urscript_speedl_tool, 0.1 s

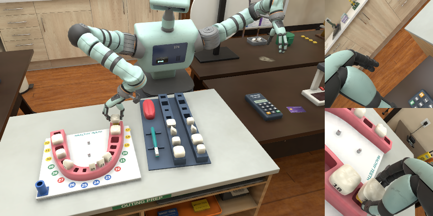R -196 648 836, 1 100 1, -99 1 -13, 32, tips 15 16 104, 18 61 105, 4 61 105. L 512 441 1098, 0 100 0, -26 0 97, 81, tips 13 10 103, 18 -89 104, 3 -90 105. Base. Camera 733, 0 58 81, 100 0 0

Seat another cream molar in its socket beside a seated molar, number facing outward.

speedl(in_tool([0.005, 0.006, 0.065, 0.00, 0.00, 0.00]), a=5) # right
rq_move(200) # right
set_thumb([-0.009, 0.003, 0.000]) # right
set_index([0.000, 0.000, 0.000]) # right
set_middle([0.000, 0.000, 0.000]) # right
speedl(in_tool([0.000, 0.000, 0.000, 0.00, 0.00, 0.00]), a=5) # left
rq_move(0) # left
set_thumb([0.000, 0.000, 0.000]) # left
set_index([0.000, 0.000, 0.000]) # left
set_middle([0.000, 0.000, 0.000]) # left
set_base([0.000, 0.000, 0.00])
